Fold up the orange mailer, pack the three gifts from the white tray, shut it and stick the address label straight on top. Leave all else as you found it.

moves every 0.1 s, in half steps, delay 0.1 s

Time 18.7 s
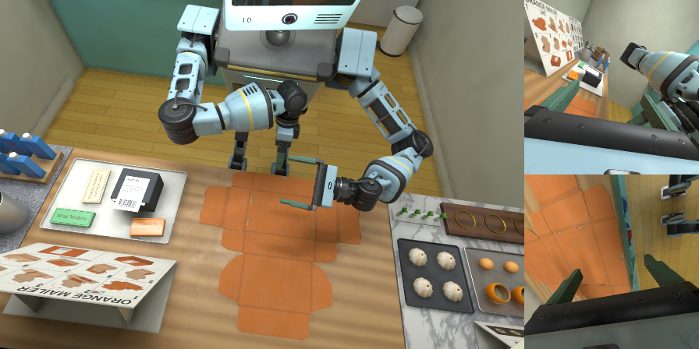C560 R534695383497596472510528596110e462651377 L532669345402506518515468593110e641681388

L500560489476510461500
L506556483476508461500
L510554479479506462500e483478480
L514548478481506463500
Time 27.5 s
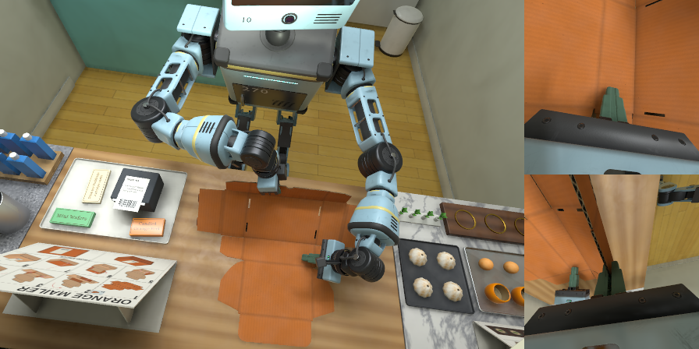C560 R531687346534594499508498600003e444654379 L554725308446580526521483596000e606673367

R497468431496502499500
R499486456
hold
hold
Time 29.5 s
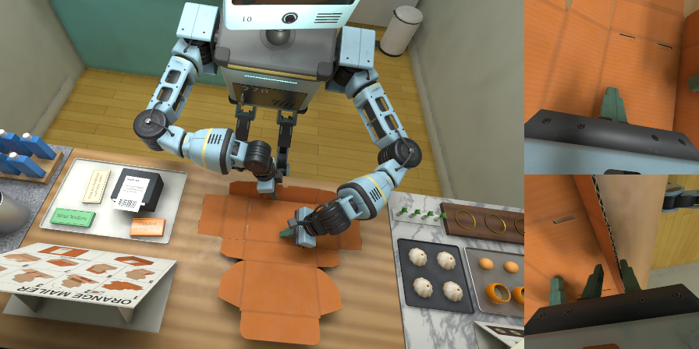C560 R533716360535594497508500600031e440670382 L537725325446584504508501600000e624676374

R512476480500502489500
R512476478499502490500
R506486472496502493500
R500498466492504497500
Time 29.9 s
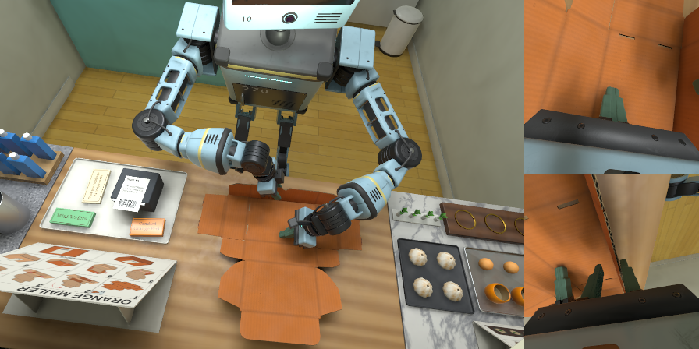C560 R535711356542591496509501600031e439669382 L537725325446584504508501600000e624676374

R496506462489506500500
R496512462487506501500
R496518462486506503500
R496524465487506504500
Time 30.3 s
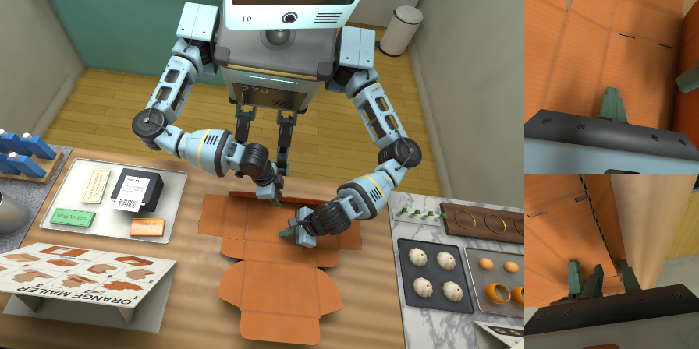C560 R535711349542590486513509599031e439669382 L537725325446584504509501600000e624676374

R495530469491506503500
R496534473494504500500
R497542477e501512501
R497550483499500501500 L501524501503500497540
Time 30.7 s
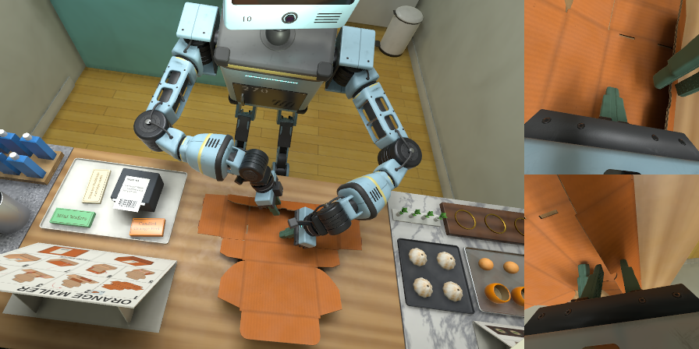C560 R534715344542589480516515598031e440671382 L537725325446584504509501600000e624676374

R497554486 L507486499503500497540
R497558489 L520442497504500499540
R497560491 L550416485501500504540
R497564491 L582430476501500510540
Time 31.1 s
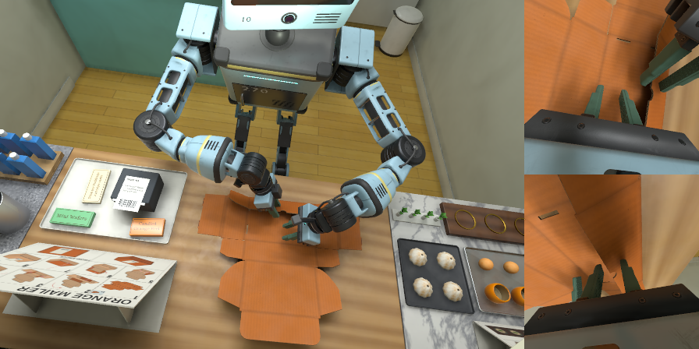C560 R534716343543588480515515598031e439671382 L540716325446584504508500600037e626673374

R499564493 L597444473501502513540
L598450472504500513527
L594454465504498513500e536476520
L585460456508492514500e522482514
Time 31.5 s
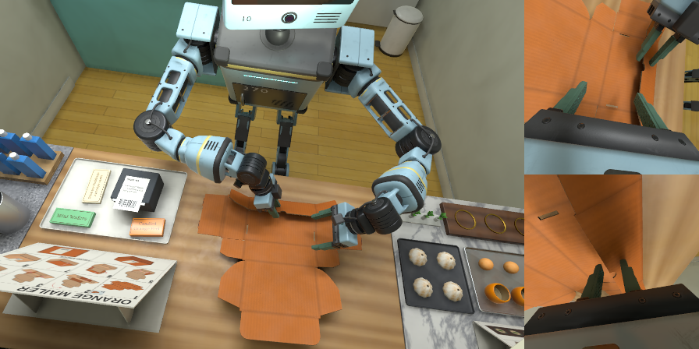C560 R534717342543588480515515598031e439672382 L561703321439579505508500600085e637669380

L559478448521474516500e501494499
L531498442537454517500
L515506435542446520500
L512510429542444520500
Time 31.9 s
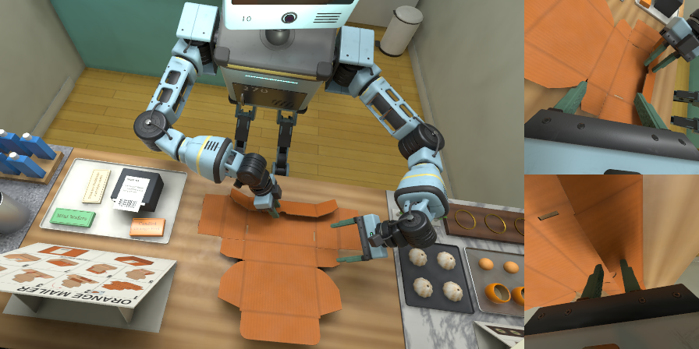C560 R534717342543588480515515598031e439672382 L572699310428570503485480597085e639667381

L509512429542444520500
R499558496 L509510429542442520500
L511512428542442520500
L511512428542444520500
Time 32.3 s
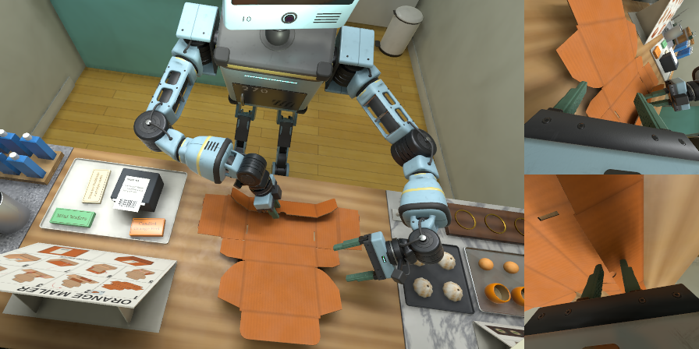C560 R534717342543588479515515598031e439672382 L575700296419558490453447571085e633669377

L511514431541444519500
L507516432539446518500
L491538439530460513500
L477558447517476509500
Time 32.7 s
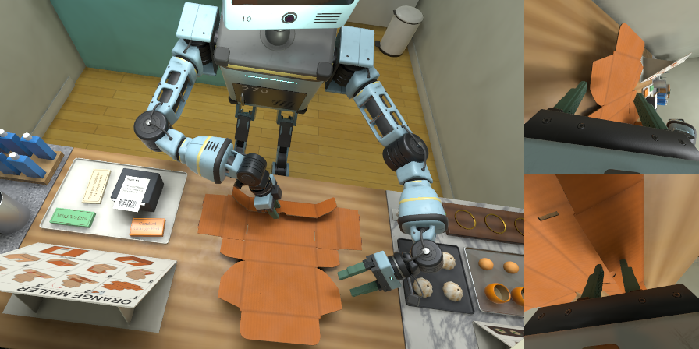C560 R534718342543588479515515598030e439672383 L576703282418552474442424529085e626670374

L481548466508490503500
hold
hold
L501506496
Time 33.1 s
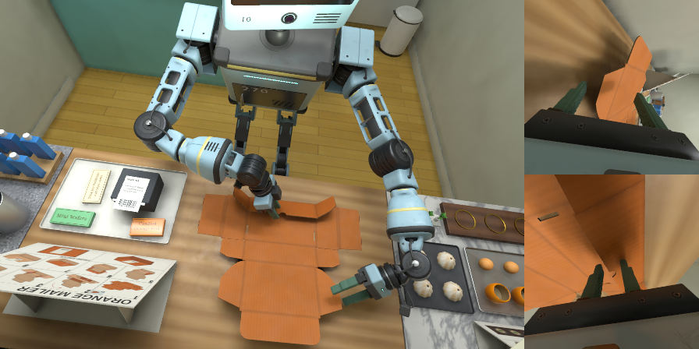C560 R534718342543588479515515598030e439672382 L573710277419551471443421520085e614672369

L500506494500500500500
L500506494
hold
hold
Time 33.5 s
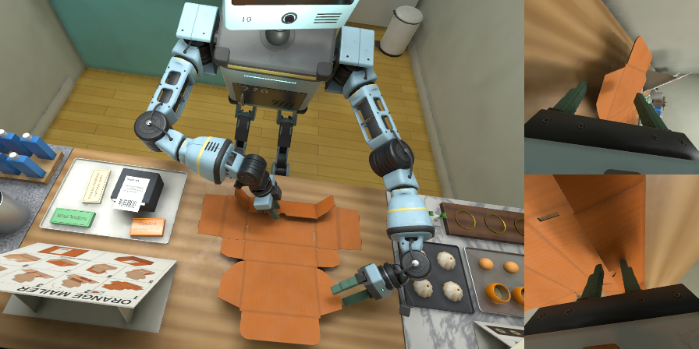C560 R534718342543588479516516598030e439672383 L573710277419551471443421521085e615672369

hold
hold
hold
hold
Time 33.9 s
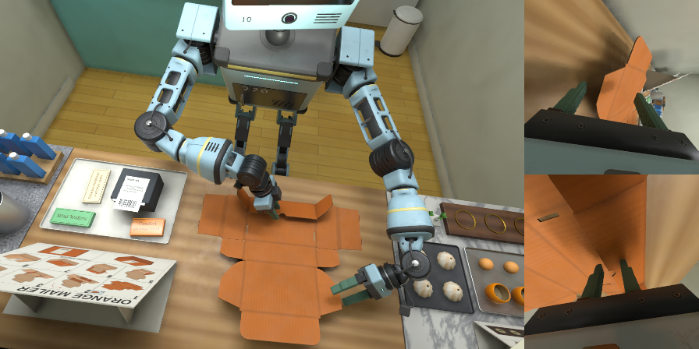C560 R534718342543588479516516598030e439672383 L573710277419551471443421521085e615672369

hold
hold
hold
hold
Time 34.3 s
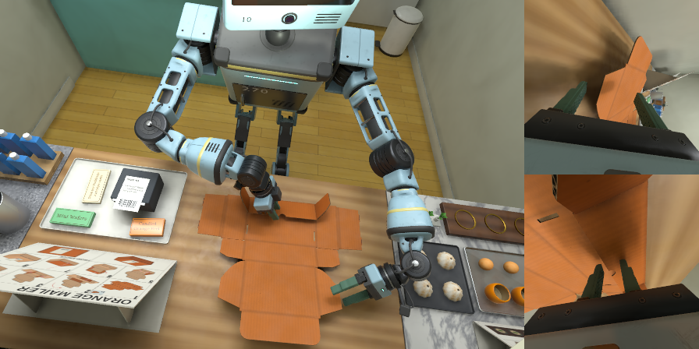C560 R534719341542588479516516597030e440672383 L573710277419551471443421521085e615672369

hold
hold
hold
hold
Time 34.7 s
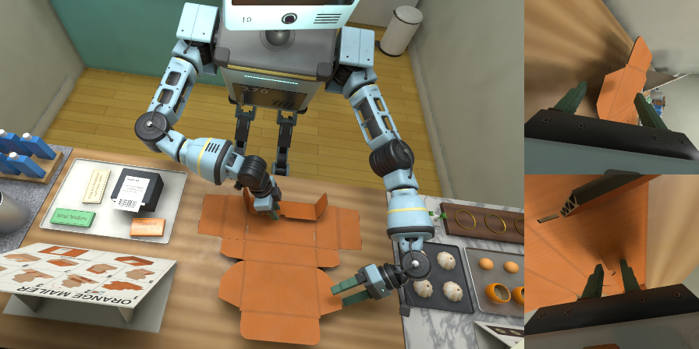C560 R534719341542588479516516597030e440673383 L573710277419551471443421521085e615672369

hold
L480510494503498500500
R500544503 L462514492
L452516491503498500500
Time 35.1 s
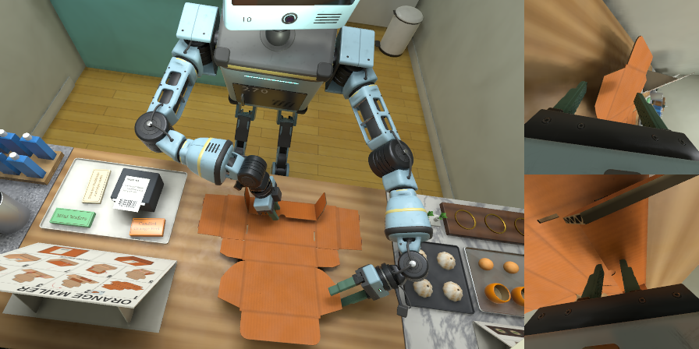C560 R534719341542588478516516597030e440673383 L570711277419551471442421520085e614672369

L458512494503498500490
L474488508490506504500
R500544503 L493460524473516510500
L501448538463524514500
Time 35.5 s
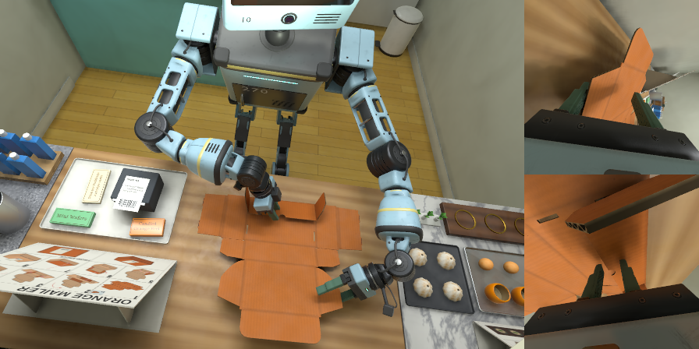C560 R534719341542588479516516597030e440673383 L563709278417548470445421526075e614674369

R500544503 L499448545457530514485
L499452548456534515500
L498456549457536514500
L499464554462540512500
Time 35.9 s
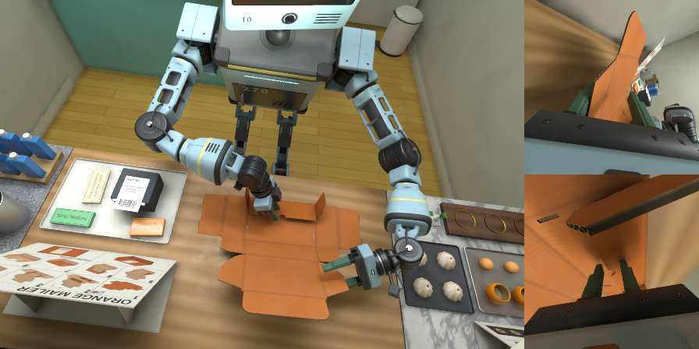C560 R534719341542588478516516597030e440673383 L563698289408531478462430561060e626678376

L499472557466546511500
L501482558469548508500
L501484558470548507500
L502496554467548504500
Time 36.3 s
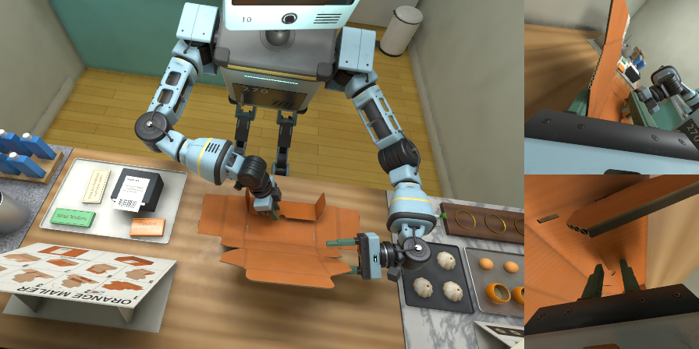C560 R534720341542588479516516597030e440673383 L563691302402521503491449586060e627679376

L505510551463546502500
L508524548462544501500
L512534544462542498494
L508548540462540495500
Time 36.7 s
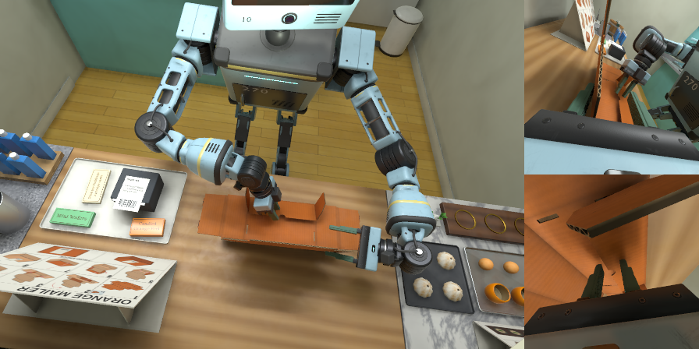C560 R534719341542588478516516597030e440673383 L565692313407525528522477595060e623678374

L507558535462536492500
L505576528461528485500
L501592521461522480481
L497584511476500473500e536514523
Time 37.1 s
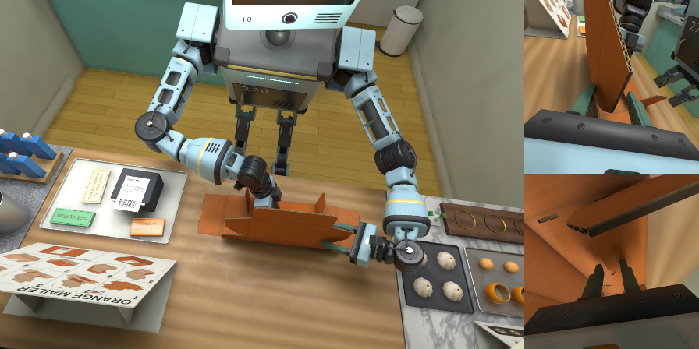C560 R534719341542588478516516597030e440673383 L567704320417541538544505590048e623679375

L496562501495472469500e557508536
L494546497502456467500
L494542494506452466483
L497532489507462476500
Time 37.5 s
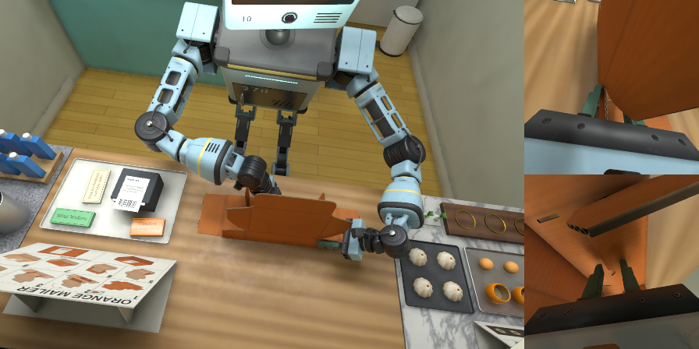C560 R534719341542588478516516597030e440672383 L565715321423561519525502597029e633681381

L499520484504478490500
L499512479503486497500
L497510477503488497481
L499508484
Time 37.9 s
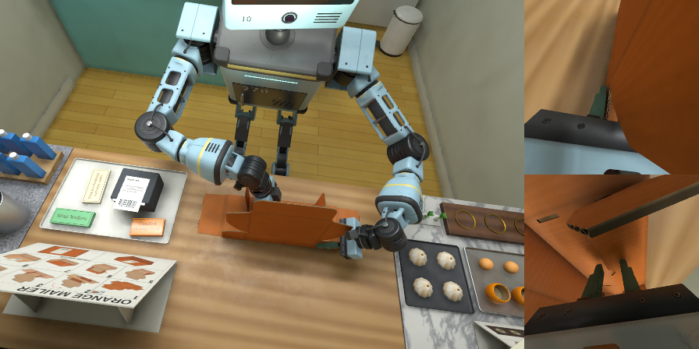C560 R534720341542588479516516597030e440672383 L565718318426567508509499600012e637681384

L500506494503496500500
hold
hold
hold
R497508506501498504500 L500508500
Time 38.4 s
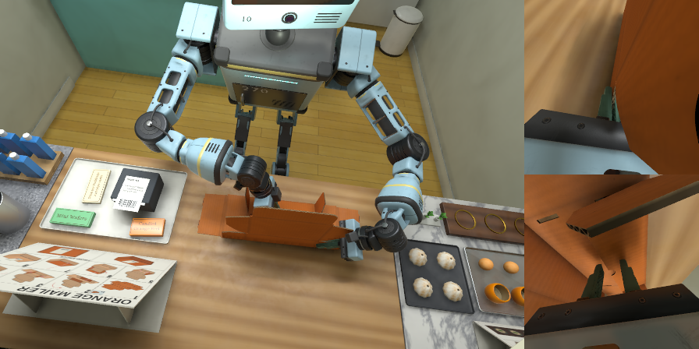C560 R534720341542588479516516597030e440672383 L565718316426567506507499600003e636681383

R496476513504496504500 L500510500
R500456534513492502500 L500512500
R499448557520490500469
R479442570516492499500
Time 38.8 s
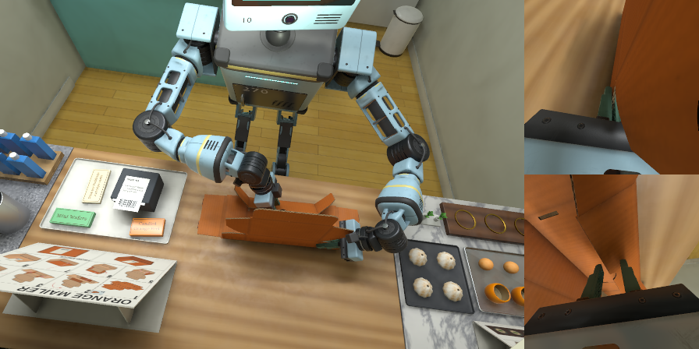C560 R534716343542589482513513598031e439670382 L565718316426567507507498600002e636681383

R455438572506494500500
R450452557497478508500
R456474540491460514500
R460490528491448517500 L506512497500500497500
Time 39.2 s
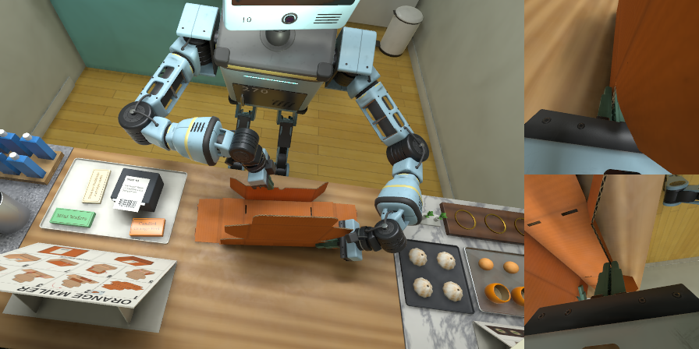C560 R526702359541591492502507600002e430664384 L564718317425566507507497600003e636681383

R463498519490442518500
R464502518488440520500
R464502518487442521500
R463504516487442518500
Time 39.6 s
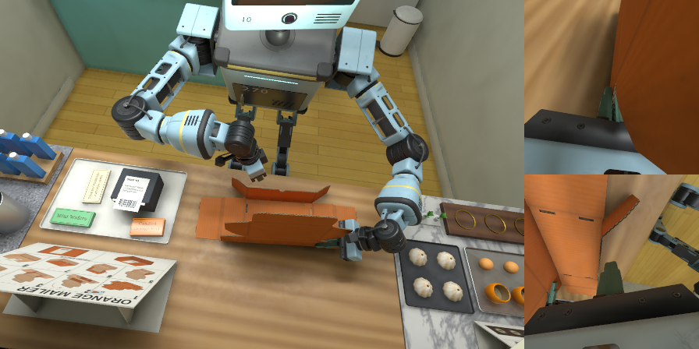C560 R518701364530595499460514591000e428660385 L564718317425566508508497600003e636681383

R463504516487440518500
R463504516488440520500e496478501
R466502516488442520500e491476503
R466504516487442518500
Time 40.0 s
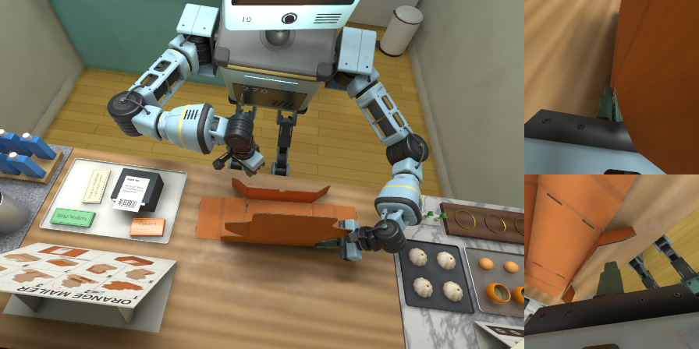C560 R509701368516599499423513562000e426656386 L564718317425566508508497600003e636681383

R467506515487442518500
R472512514487442518500
R480524517487448518500
R496560518487468513500
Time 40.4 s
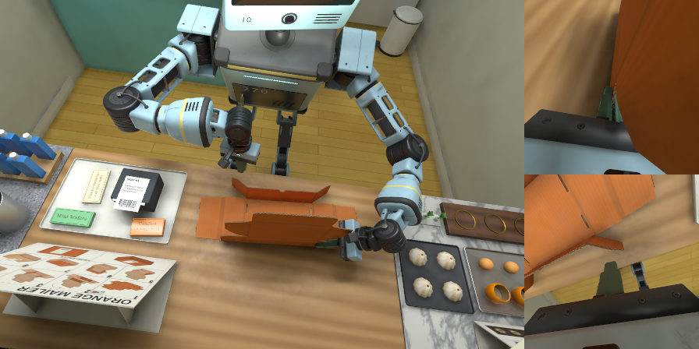C560 R502702372504600493402505521000e424653387 L564718317425566508508497600003e636681383

R510588521489490505500
R510564513
R504522504499500499500
hold
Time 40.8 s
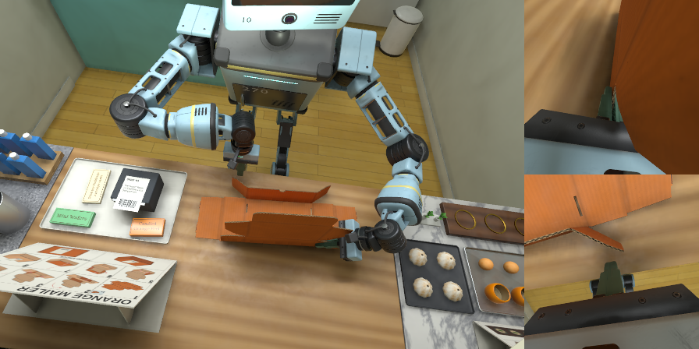C560 R502716376499599485400500507000e426660386 L564718317425566508508497600003e636681383

hold
R503500503500502500500 L504508496
R506500509499504501500 L503504497500500497500
R507500510499504501500 L504502501500506497500
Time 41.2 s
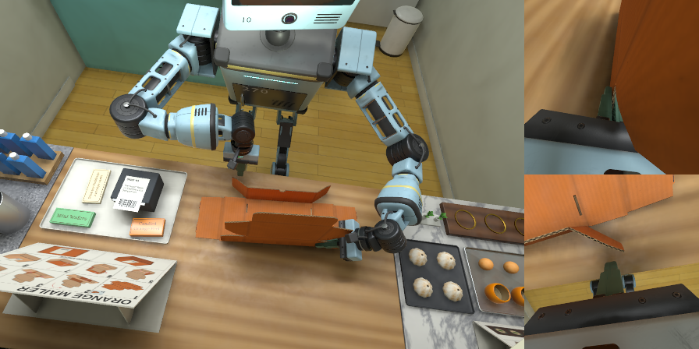C560 R503716376499599485400501507000e426660386 L564718317425566508508497600003e636681383

R504504507500504500500 L506502506499512499500
R497522489 L504506504
R486538466 L500510500500502500500
R474530450
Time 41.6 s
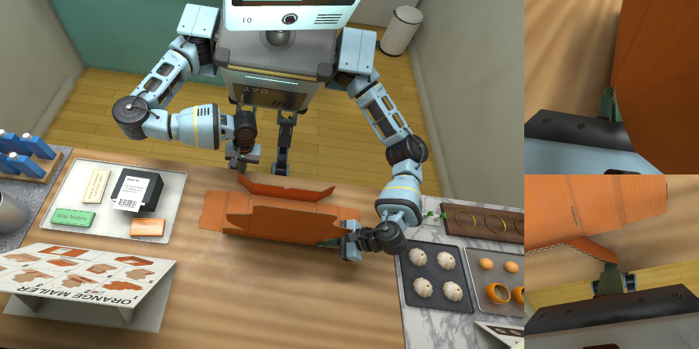C560 R503718377499599484400500510000e427662386 L565718318427567512514497599003e635681382

R468514444e476494512
R473504437499500496500
R485502433499500493500
R501504432502500490500
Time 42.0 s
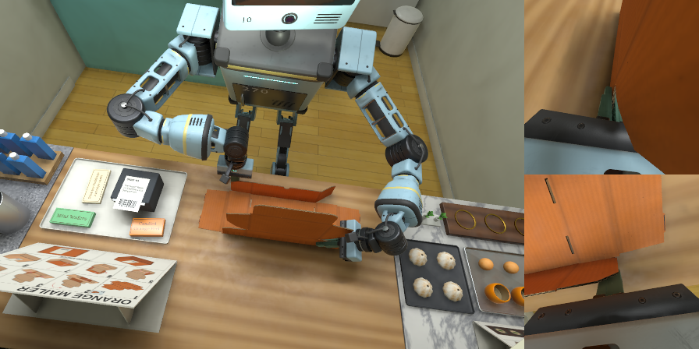C560 R497722365500599484400501510000e422662388 L565718318426567512514497599003e635681382

R516506434506500489500
R533506445510500490500
R549506458511500495500
R561506471514500500500
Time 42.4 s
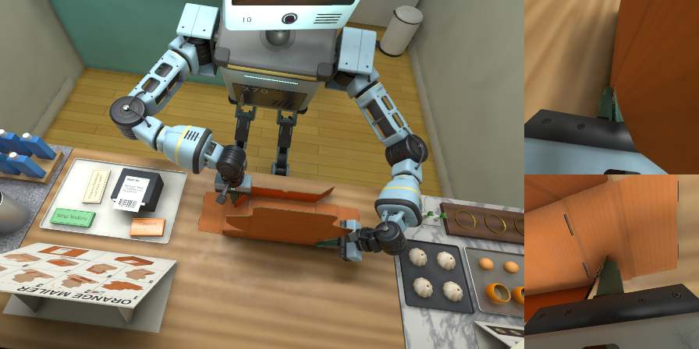C560 R500723351507599489401508510000e425664387 L565718318426567512514497599003e635681382

R564506485514498506500
R564504502510498510500
R561502519505500511500
R550502537503500509500
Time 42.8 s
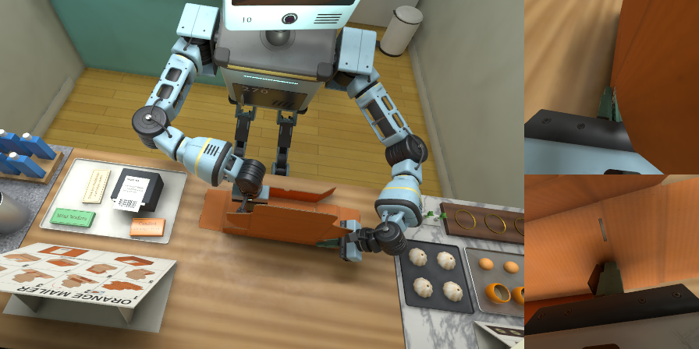C560 R514724348504600499401504510000e442665381 L565718318426567512514497599003e635681382

R538502547
R521500533
hold
hold
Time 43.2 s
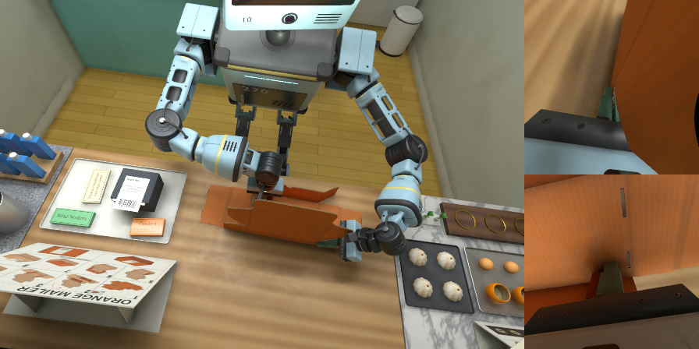C560 R522724356500600500400500510000e449665379 L565718318427567513514497599002e634681382

hold
hold
R501458496500504500500
R502418493500508500500
R493406493500508497500
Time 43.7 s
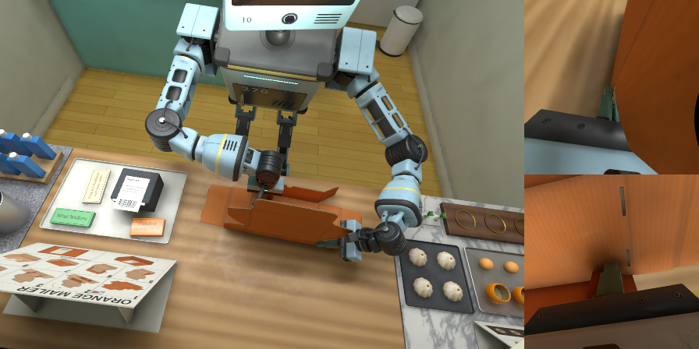C560 R523721356500600500401500511000e449663379 L565718318426566513514497599002e635681382

R482420493499508493500
R459450492497504483500
R439480492496500473500
R428498492496500467500
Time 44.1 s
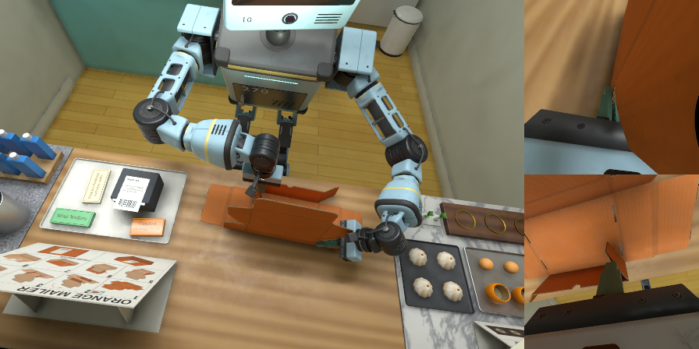C560 R518704355507600498402507516000e441656380 L565718318426566513514497599002e634681382

R425504492495500466500e389528555
R425510486495500466500e394530564
R431518478496500467500
R438534462496500470500
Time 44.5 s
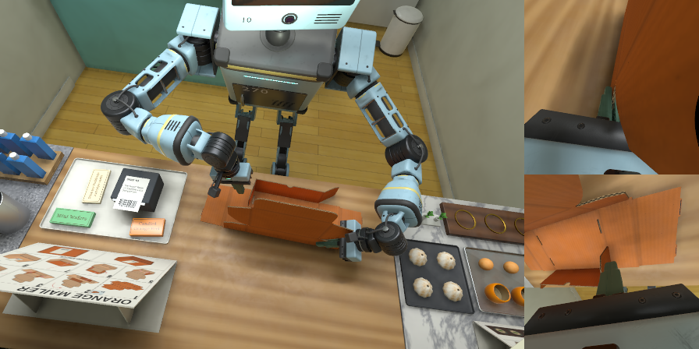C560 R502704353532595494406532515000e417662392 L565718318426567513514497599002e635681382

R443546447495500472500
R446552441496500473500
R450552440496502473500
R460546430496502476500
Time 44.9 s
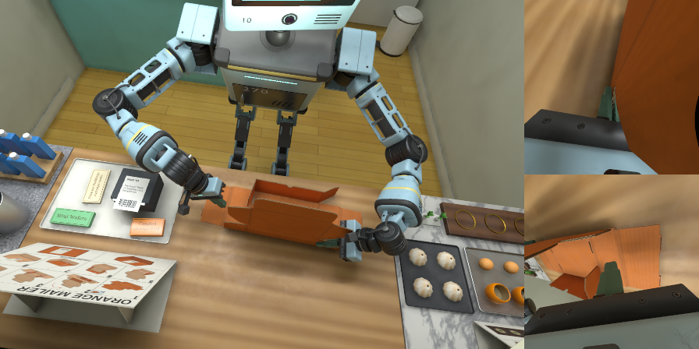C560 R489713342552585492416552513000e406672402 L565718318426567513514497599002e635681382

R471540419496500479500
R493528409496500484500
R511520408497500489500
R546510430497500491500
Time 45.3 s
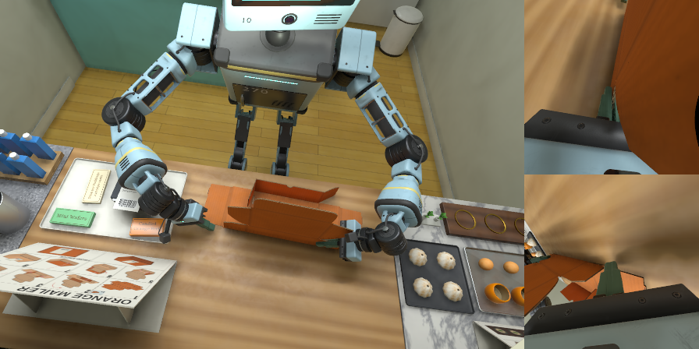C560 R482721325565575490426566512000e412680400 L565718318427567513514497599002e635681382

R570506463497502494500
R551500512493506498500
R516498554489512500500e440504544
R502498568482518501500e420498561
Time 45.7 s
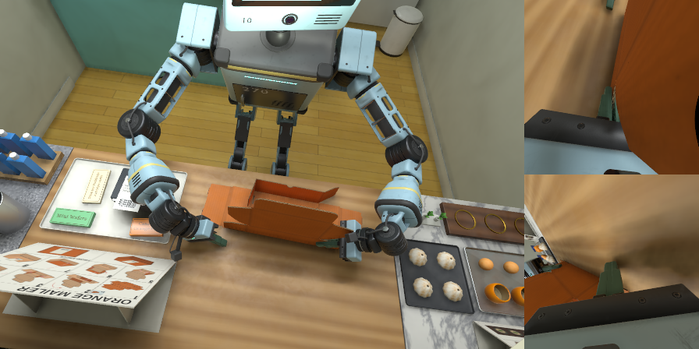C560 R493723317568572487429570511000e421682394 L565718318426566513515497599002e635681382

R506498564477522503500
R515498561479522504500
R523498558481518510500
R539500551490512518500
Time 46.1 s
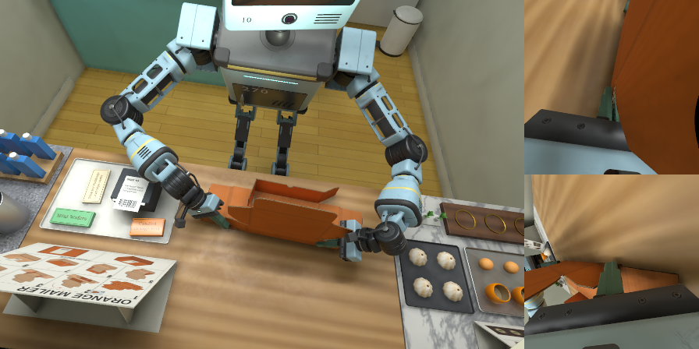C560 R494722331563569465429570512000e406681406 L565718318427567513515497599003e635681382

R552502539498506527500
R553502521504502533500
R545504506508498534500
R541504496509496533500
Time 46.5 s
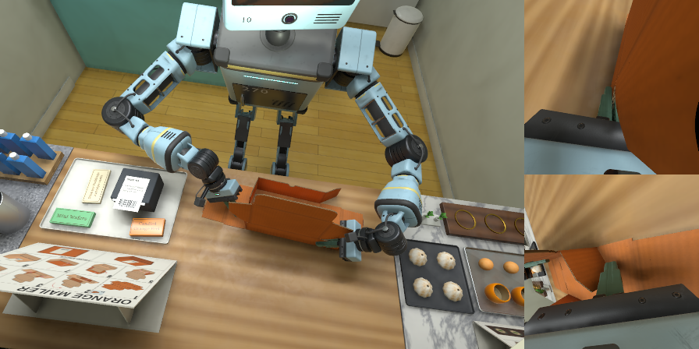C560 R504722341547578459418556513000e411680401 L565718318427567513515497599003e634681382

R541504494509498533500
R541504488505500534500
R538502482500502534500 L500510497500498500500
R533502476495502532500
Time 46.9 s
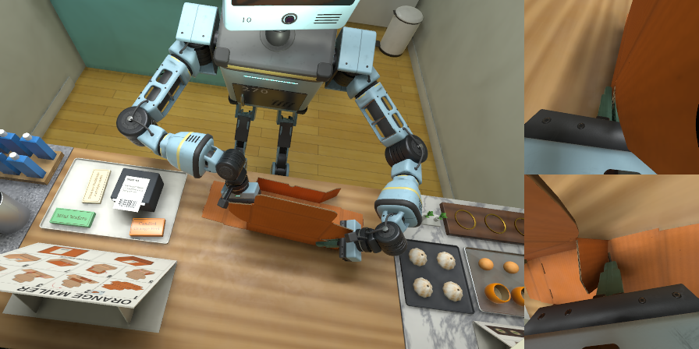C560 R512723339526590464407533515000e427675389 L565718318427567513515497599003e634681382

R529502469494502534500
R525502456494502534500
R518502447492500532500
R509500461495500521500
